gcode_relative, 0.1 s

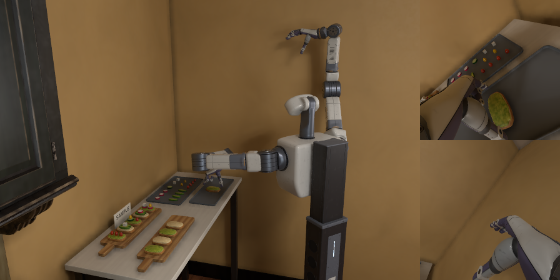R 376 -179 867, 58 37 -72, 63 36 69, 96, tips 15 -12 123, 21 106 124, 4 106 125, -13 107 122, -28 104 102. L 578 259 48, 0 1 -100, -72 -69 0, 70, tips 15 11 123, 15 -105 124, 6 -43 74, -10 -40 66, -21 -39 59. Base. Camera -1286 1208 871, 86 -44 -25, -45 -89 -2

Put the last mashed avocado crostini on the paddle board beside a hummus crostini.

T2 G91 G1 X-0.6 Y0.3 Z-7.4 A0.0 B0.0 C0.0 S71.8
